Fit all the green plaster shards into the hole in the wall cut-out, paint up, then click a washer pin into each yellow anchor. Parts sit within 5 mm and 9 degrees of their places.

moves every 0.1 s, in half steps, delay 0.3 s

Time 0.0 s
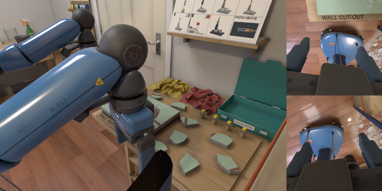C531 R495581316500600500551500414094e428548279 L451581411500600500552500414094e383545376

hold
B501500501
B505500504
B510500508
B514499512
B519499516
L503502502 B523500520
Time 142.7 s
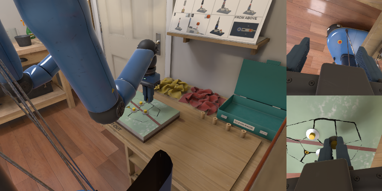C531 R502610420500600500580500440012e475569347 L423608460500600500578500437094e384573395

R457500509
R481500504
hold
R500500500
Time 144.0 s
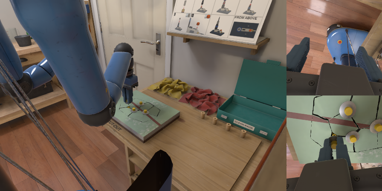C531 R482614424500600500580500440012e469570346 L423608460500600500578500437094e384573395

R499518498
R500520500
R502522499
R502524499
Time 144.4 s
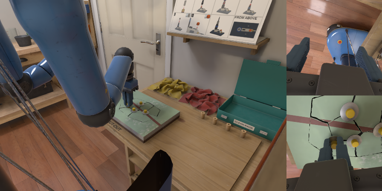C531 R482618424500600500580500440012e469570346 L423608460500600500578500437094e384573395

R502526499
R502526499
R500518500
R502512499
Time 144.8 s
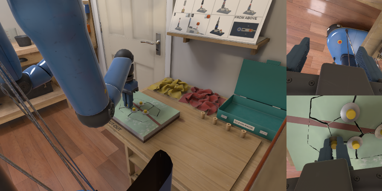C531 R482620424500600500580500440012e469570345 L423608460500600500578500437094e384572395

R502504499
R502500499
R500496500
hold
hold
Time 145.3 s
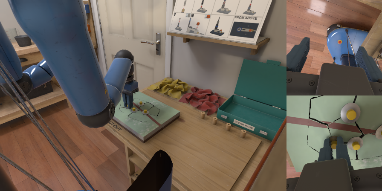C531 R482620424500600500580500440012e469570345 L423608460500600500578500437094e384573395

R499498498
hold
hold
hold
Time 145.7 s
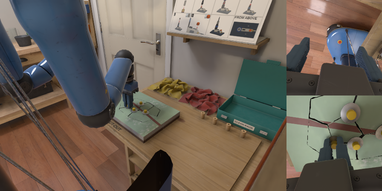C531 R482620424500600500580500440012e469570345 L423608460500600500578500437094e384573395

hold
hold
hold
hold
R500500500500500500512
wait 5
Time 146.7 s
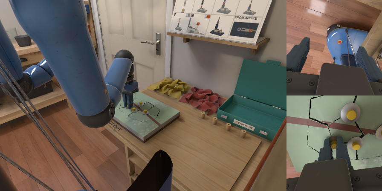C531 R482620424500600500580500440016e469570345 L423608460500600500578500437094e384573395

R499496498
R500484500
R502470499
R507454492
R514448482500500500526
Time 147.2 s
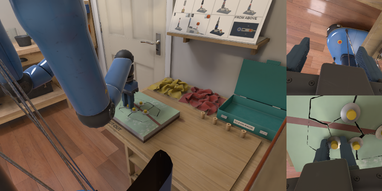C531 R481620424500600500580500440024e469570345 L423608460500600500578500437094e384573395

R531460460
R548478437500500500540
R563492417500500500540
R570498407499500498540
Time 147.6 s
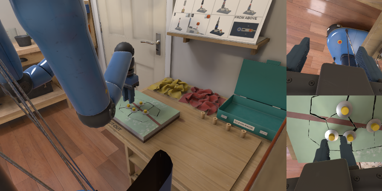C531 R483611422500600500580500440024e469570345 L423608460500600500578500437094e384573395

R574500404499500498540
R574500404500500500533
R574500404
R575502406
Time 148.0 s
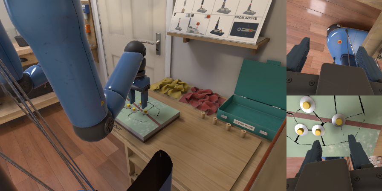C531 R496608405500600501580501440062e469572333 L423608460500600500578500437094e384573395

R570502412
R559500422
R543500444
R526500468
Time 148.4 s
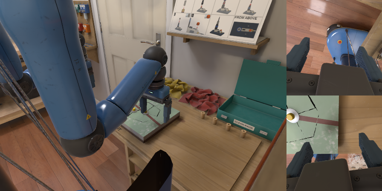C531 R513608384499600501580502440094e465573323 L423608460500600500578500437094e384573395

R512500486
hold
hold
hold
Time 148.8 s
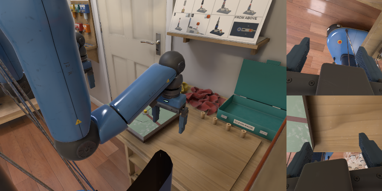C531 R522608371499600501580501440094e463573322 L423608460500600500578500437094e384573395

hold
hold
hold
hold
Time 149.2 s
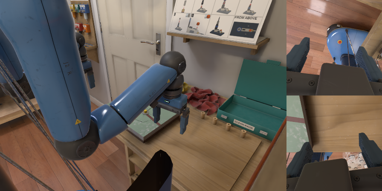C531 R523608370500600501580501440094e463573322 L423608460500600500578500437094e384573395

hold
R500500500
hold
hold
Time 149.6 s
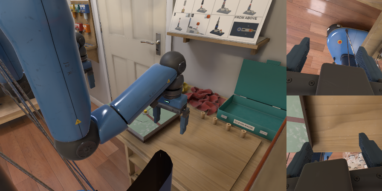C531 R523608370500600501580501440094e463573322 L423608460500600500578500437094e384573395

hold
hold
hold
hold
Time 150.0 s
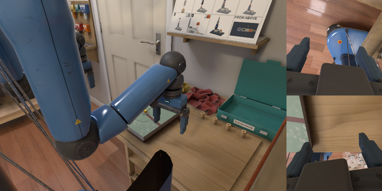C531 R523608370500600501580501440094e463573322 L423608460500600500578500437094e384573395

done
